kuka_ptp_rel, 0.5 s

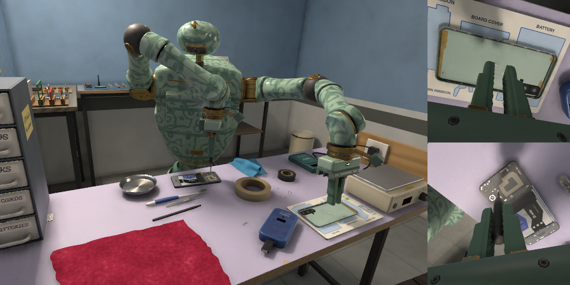R joints 148 -3 -123 97 -69 69 157, 479 40 92, 1 -1 -100, 99 -17 2, 11. L joints 124 36 -121 57 -96 86 15, 707 358 54, 12 2 -99, 40 -92 3, 12. Torso joints 140. Base. Camera 1282 -34 419, -94 9 -34, 8 100 5

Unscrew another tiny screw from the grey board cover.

R: PTP_REL {A1 0.25, A2 0.11, A3 0.17, A4 -0.07, A5 0.13, A6 0.36, A7 -0.29}
R: GRIP(0.0)
L: PTP_REL {A1 0.02, A2 0.02, A3 0.00, A4 0.05, A5 -0.01, A6 0.00, A7 0.03}
